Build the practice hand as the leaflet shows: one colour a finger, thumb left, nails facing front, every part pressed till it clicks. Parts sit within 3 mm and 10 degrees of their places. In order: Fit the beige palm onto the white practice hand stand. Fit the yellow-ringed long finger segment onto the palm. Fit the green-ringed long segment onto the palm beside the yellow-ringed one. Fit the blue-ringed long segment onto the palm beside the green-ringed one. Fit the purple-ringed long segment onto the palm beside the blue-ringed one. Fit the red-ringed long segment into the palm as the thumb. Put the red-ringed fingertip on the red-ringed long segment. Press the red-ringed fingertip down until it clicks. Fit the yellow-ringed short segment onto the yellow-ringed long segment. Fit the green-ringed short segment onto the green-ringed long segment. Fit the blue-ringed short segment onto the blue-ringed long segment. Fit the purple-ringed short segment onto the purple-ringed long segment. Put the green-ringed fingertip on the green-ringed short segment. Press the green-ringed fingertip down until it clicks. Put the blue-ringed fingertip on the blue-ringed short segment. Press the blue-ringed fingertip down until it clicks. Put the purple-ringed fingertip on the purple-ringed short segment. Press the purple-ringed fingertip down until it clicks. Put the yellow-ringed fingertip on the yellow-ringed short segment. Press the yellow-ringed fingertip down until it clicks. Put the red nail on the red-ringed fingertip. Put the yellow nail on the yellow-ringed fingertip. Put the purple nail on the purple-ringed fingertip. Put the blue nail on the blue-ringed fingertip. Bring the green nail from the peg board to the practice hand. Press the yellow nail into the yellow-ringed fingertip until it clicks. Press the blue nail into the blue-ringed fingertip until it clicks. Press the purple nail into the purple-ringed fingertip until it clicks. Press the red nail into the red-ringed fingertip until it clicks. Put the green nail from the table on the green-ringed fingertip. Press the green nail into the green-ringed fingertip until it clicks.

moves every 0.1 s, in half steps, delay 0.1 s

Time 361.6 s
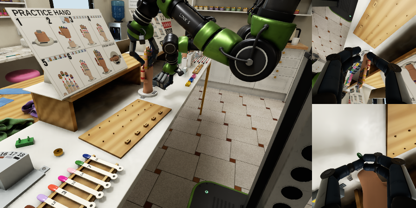C527 R509597473462590479434457438000t500492629i512506630m488504629e603527460 L490550427522591535404527489014t500516645i512484646m488485646e560527363

R473474434426580530500 L498554497535410441500t500499500i500501500m500502500
R476472442424580519500 L494558492531410438500t500496499i500503499m500504499
R476472446424580512500 L491560487527410439500t500500501i500501500m500501500
R481476453420580503500 L489564483521408438500t500501501m500499500
R481478457420578495500 L492568481518410437500
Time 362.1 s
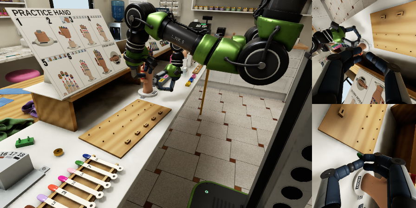C527 R503591461434568469427432508000t500492629i512506630m488504629e609528459 L489561427523569569445567451010t500514645i512486646m488488646e562528360

R483486461416574486500 L503572483513414436500
R483496461416570479500 L514570488508424440500
R482514454420560469500 L522554500503448455500
R478526449428548464500 L528534513501472473500
R481532453448528469500 L523524523499490488500
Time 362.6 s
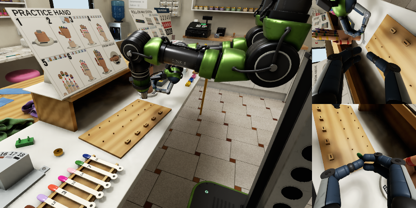C527 R498591450427560468445475580000t500492628i512506630m488504629e608528459 L491576425506556582511582443012t500515646i512486646m488486646e566528358

R486530464471510478500 L514526529499498496500
R495520477488500489500 L509532535
R498508489 L507536536
L509534535
L508528526
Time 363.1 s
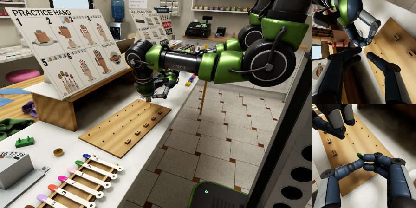C527 R496595445431563463447492584000t500492628i512506630m488504629e603527461 L493582432507556582514581443012t500515646i512486646m488486646e564528359

L504516517
L503506508
hold
hold
hold
hold
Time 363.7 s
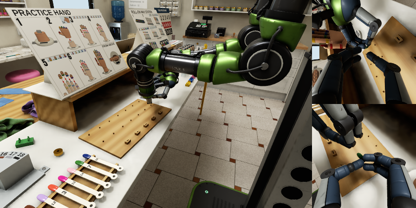C527 R496595445431563463447492584000t500492628i512506630m488504629e603527461 L493585435507556582513581443012t500515646i512486646m488486646e563528360

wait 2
L501502502499504506500
L502506506501508512500
L502510511501512519500
L503512512500514522500
L504512514499512520500
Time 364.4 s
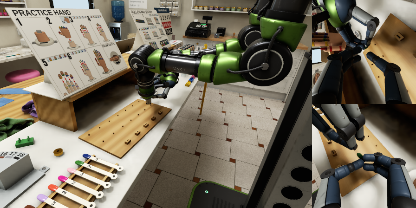C527 R496595445431563463447492584000t500492628i512506630m488504629e603527461 L493587437507557582502582443012t500515646i512486646m488486646e564528360

L503510512499508513500
L503510512
L502510511
L504510509
L503510508
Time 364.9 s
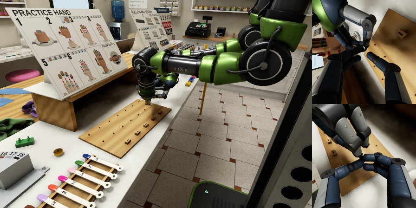C527 R496595445431563463447492584000t500492628i512506630m488504629e603527461 L494589439507558581496582442012t500515646i512486646m488486646e564528360

hold
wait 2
Lt500496500i500504500m500504500
Lt500495500i500505500
Lt500495500i500505500m500504500
Lt500495500i500505500m500505500
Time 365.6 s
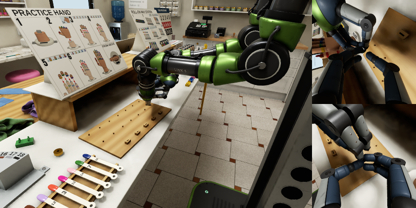C527 R496595445431563463447492584000t500492628i512506631m488504629e603527461 L494590440507558581496582442005t500511646i512489647m488489646e563528360

Lt500495500i500505500
Lt500496500i500505500m500505500
Lt500497499i500502499m500502499
Lt500495498i500504498m500503499
Lt500497498i500503498m500501499
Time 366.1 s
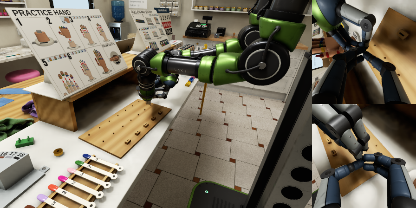C527 R496595445431563463447492584000t500492628i512506631m488504629e603527461 L494590440507558581496582442000t500506645i512493647m488495646e563528360

Lt500497499i500504499m500502500
hold
Lt500497499
Lt500496498i500505498m500502499
Lm500503499
hold
Rt500500499i500500499m500503500 Lm500503499
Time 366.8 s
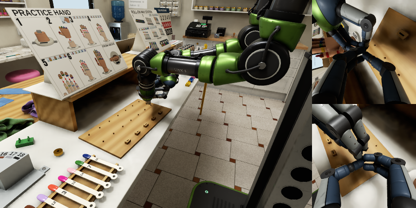C527 R496595445431563463447492584000t500492629i512506631m488504629e603527461 L494590440507558581496582442000t500505645i512494647m488495646e563528360

Rt500495501i500506500m500508501 Li500505498
Rt500492501i500509500m500511501
Rt500492501i500509500 Lt500495499
Ri500505500 Lt500495498i500505498
Rt500498500
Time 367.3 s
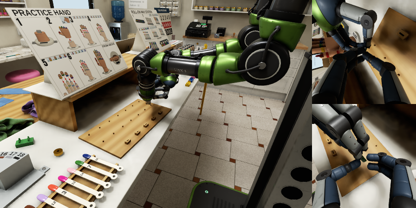C527 R496595445431563463447492584015t500483629i512515630m488515630e603527461 L494590440507558581496582442000t500504645i512494647m488496646e563528360

hold
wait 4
R502504503
R504510509
R509508518
R520500523
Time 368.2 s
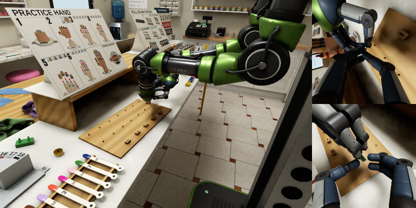C527 R496596446431563463447492584016t500483629i512516630m488516630e602527461 L494590440507558581496582442000t500504645i512494647m488496646e563528360

R533486528
R544476533 L503498501
R543474532
R535478524
hold
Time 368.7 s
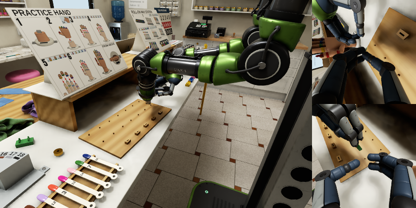C527 R503593453431562463447492584016t500483629i512516630m488516630e609528460 L494590440507558581496582442000t500504645i512494647m488496646e563528360

R508494504
hold
hold
Li500506497m500503498
hold
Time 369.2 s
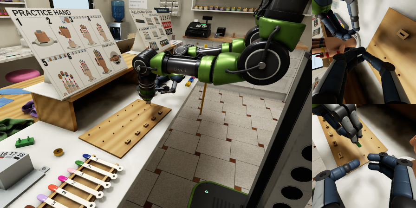C527 R505592454431563463447492584016t500483629i512516630m488516630e610528459 L494590440507558581496582442000t500504645i512494647m488496646e563528360

hold
hold
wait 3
R506498501508492512500 L503502493496510505500
R508496502517482522500 L504506488490520514500
R509488506533466538500 L506504487484538523500
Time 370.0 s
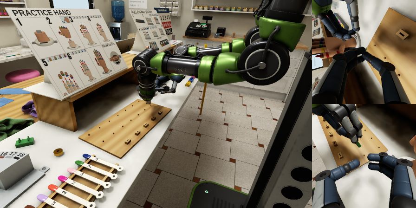C527 R505592454430561463445488583016t500483629i512516630m488516630e611528459 L494590440508559580493581442000t500504645i512495646m488496646e563528360

R506476513544454552500 L508496490478552532500
R503464522554444563500 L507484496473566539500
R501454531558438565500 L504474502471572543500t500495498m500504499
R503448537562436564500 L500464507469576544500t500494497i500507497
R505446540564434561500 L498454511468576545500t500493497m500505498
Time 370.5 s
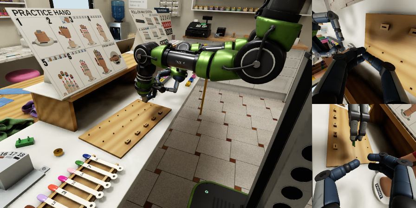C527 R505586457424547455435443551016t500483629i512516630m488516630e613528458 L495589438521574564453565441000t500504645i512495646m488496646e562528362

R509446547566430557500 L496450512469570544500i500508497
R514448553569428550500 L496448515473560539500
R520450563572428543500 L496456512479546530500
R527452573575428537500t500496500i500505500m500505500 L498466508484530520500
R534452588578426530500t500487500i500513500m500513500 L499482503492516510500
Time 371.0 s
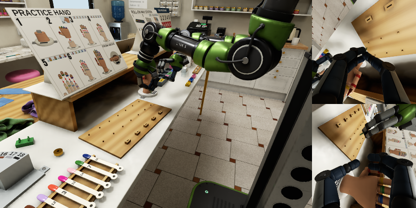C527 R508574470436545438462411474016t500483629i512516630m488516630e612528458 L494579440519592533411530467000t500504645i512495647m488496646e560527366

R539454599579426522500t500480507i500520507m500520507
R545454607578432513500t500483508i500517508m500517508
R547454610575438505500i500511506m500511506
R550452611571444498500
R550450611565448493500
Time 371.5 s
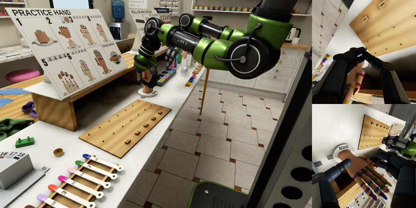C527 R518564493461574445502441419059t500461637i512537638m488537638e609528461 L494577441518594530409527470000t500504645i512495647m488496646e559527367

R550448611562454488500
R550446608558460486500
R551442606554464481500
R549438602551468478500
R545438597547472476500
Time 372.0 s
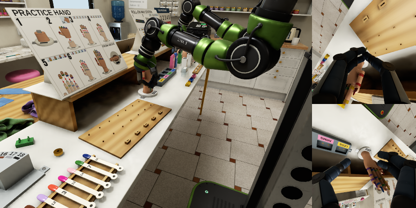C527 R529553518484595475528480406060t500461638i512538638m488538638e605527465 L494578441518594530409527470000t500504645i512495647m488496646e559527367

R537440588543476478500
R521452568531482482500
R504466545520486487500
R497482524
R497492509505496497500
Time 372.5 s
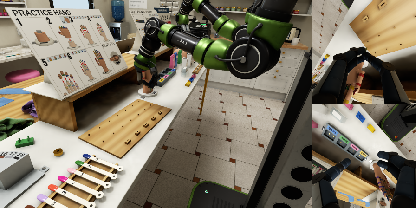C527 R535543534499600498540498409060t500461638i512538638m488538638e601526469 L494577441518594530409527470000t500504645i512495647m488496646e559527367

hold
hold
hold
hold
hold
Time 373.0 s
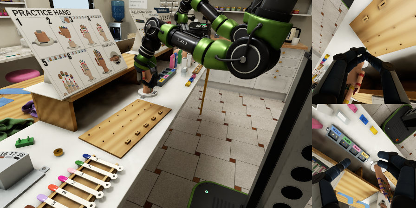C527 R535542536501600500542499409060t500461638i512538638m488538638e600526470 L494578441518594530409527470000t500504645i512495647m488496646e559527367

R502498496 L501498497
hold
hold
R502498496
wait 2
L502484506
L501466516
L498438533
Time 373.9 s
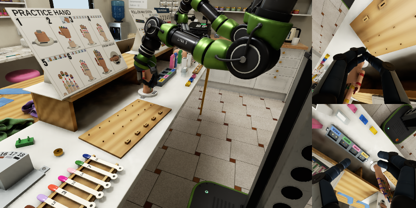C527 R535542535501600500542499409060t500461638i512538638m488538638e600526470 L494575442518594530409527470000t500504645i512495647m488496646e559527367

L497416543
L497398553
L497390557
L497386560
L497386560
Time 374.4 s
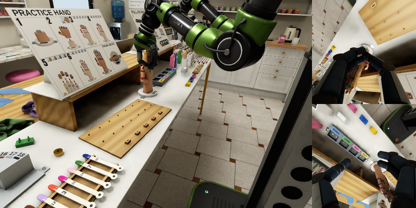C527 R535542536501600500542499409060t500461638i512538638m488538638e600526470 L493554453518594530409527470000t500504645i512495647m488496646e551524378

L495392568
L494404578
L492432597
L493458608
L493482608
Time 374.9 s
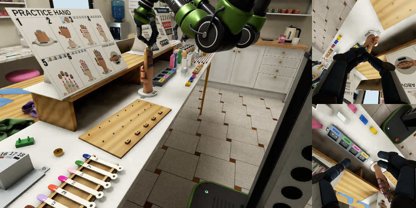C527 R535542536501600500542499409060t500461638i512538638m488538638e600526470 L491536472518594530409527470000t500504645i512495647m488496646e542515396

L495494594
L498506562500500500500
L499512532
L500512507
L500508500
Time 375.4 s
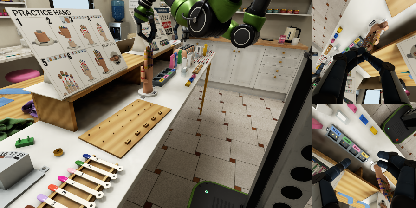C527 R535542536501600500542499409060t500461638i512538638m488538638e600526469 L490537486519594529409527470000t500504645i512495647m488496646e539509405

L501504497
L501504497
hold
hold
hold
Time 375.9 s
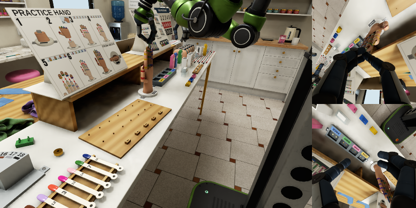C527 R535543536501600500542499409060t500461638i512538638m488538638e600526470 L490538486518594530409527470000t500504645i512495647m488496646e539509405

hold
hold
hold
L501498494
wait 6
L501502497505496497500
L498504497508494494500
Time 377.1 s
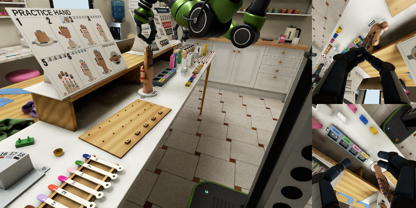C527 R535542536501600500542499409060t500461638i512538638m488538638e600526470 L490538486518594530409527470000t500504645i512495647m488496646e539509405

L496506498
L496506498
L498504497
L499502496
L499502496
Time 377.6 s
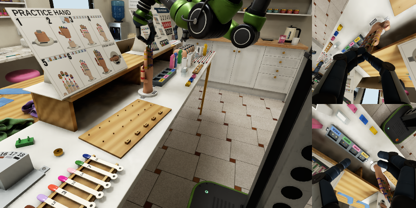C527 R535542536501600500542499409060t500461638i512538638m488538638e600526470 L489539486520592533410531469000t500504645i512495647m488496646e539510404

L501502494i500509496m500505498
L501502497497500502500
L502502499493500504500
L504502502490500507500
L506502501487500506500
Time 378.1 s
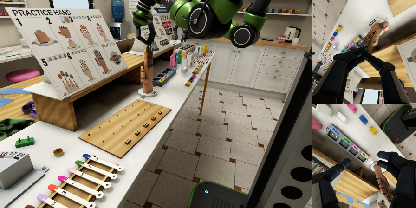C527 R535542536501600500542499409060t500461638i512538638m488538638e600526470 L489540486519593531410529468000t500504645i512495647m488496646e539509405

L506502501
hold
hold
hold
hold
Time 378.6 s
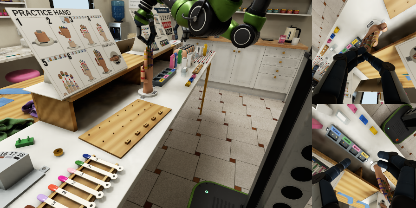C527 R535542536501600500542499409060t500461638i512538638m488538638e600526470 L489540486516595527409525466000t500504645i512496646m488496646e539508406

L501500497503500501500
L499498496504498499500
L501500494504498499500
L500500493
hold
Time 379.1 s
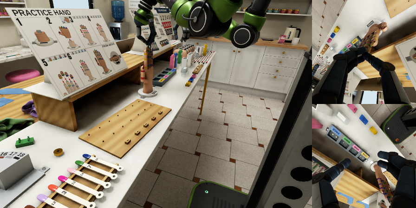C527 R535542536501600500542499409060t500461638i512538638m488538638e600526470 L489540486516594528409526466000t500504645i512495646m488496646e539509405

hold
hold
hold
hold
L502498496499500503500
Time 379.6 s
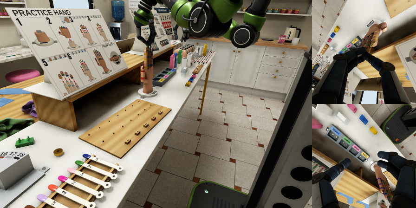C527 R535542536501600500542499409060t500461638i512538638m488538638e600526470 L489540486517594529410526466000t500504645i512495646m488497646e539509405

L503498498497500507500
L504500499494500509500
L504500502489500509500
L505500504487500509500
L504500502486500507500
